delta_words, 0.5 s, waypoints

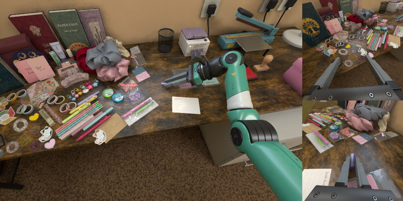R 71 453 405, -81 57 14, 17 0 99, 15. L -431 371 101, 17 58 80, 98 0 -20, 80. Base. Camera 466, 0 82 57, 100 0 0

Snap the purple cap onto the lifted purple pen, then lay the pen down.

R left 35 up 36 near 2 tipaway 0 close 15 L right 0 B500500500
